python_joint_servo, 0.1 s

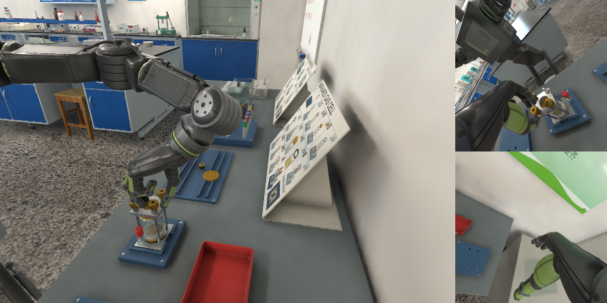R joints 117 37 -77 95 82 -98 56, 502 -149 423, 0 0 -100, 100 0 0, 96, tips 15 -12 123, 21 106 124, 4 106 125, -13 107 122, -28 104 102. L joints 90 34 -98 54 128 -111 -137, 486 244 138, -5 -15 -99, 93 34 -10, 25, tips 15 -27 124, 24 -66 125, 7 -67 125, -10 -41 66, -21 -39 59. Torso joints 451. Base. Camera 787 -55 467, -38 79 -48, 90 44 1
right.servo_j([2.040, 0.647, -1.336, 1.657, 1.439, -1.709, 0.984])
right.gripper.move(0.096)
right.move_thumb(0.015, -0.012, 0.123)
right.move_index(0.021, 0.106, 0.124)
right.move_middle(0.004, 0.106, 0.125)
right.move_ring(-0.013, 0.107, 0.122)
right.move_little(-0.028, 0.104, 0.102)
left.servo_j([1.568, 0.588, -1.708, 0.949, 2.239, -1.942, -2.389])
left.gripper.move(0.025)
left.move_thumb(0.015, -0.027, 0.124)
left.move_index(0.024, -0.066, 0.125)
left.move_middle(0.007, -0.067, 0.125)
left.move_ring(-0.010, -0.041, 0.066)
left.move_little(-0.021, -0.039, 0.059)
torso.move(0.451)
base.move(0.000, 0.000, 0.000)

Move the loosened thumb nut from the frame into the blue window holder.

right.servo_j([2.033, 0.648, -1.332, 1.663, 1.436, -1.709, 0.988])
left.servo_j([1.635, 0.480, -1.889, 0.898, 2.213, -2.008, -2.682])
left.gripper.move(0.019)
left.move_thumb(0.015, -0.031, 0.124)
left.move_index(0.024, -0.062, 0.125)
left.move_middle(0.007, -0.062, 0.125)
left.move_ring(-0.010, -0.040, 0.066)
left.move_little(-0.021, -0.039, 0.060)
torso.move(0.453)
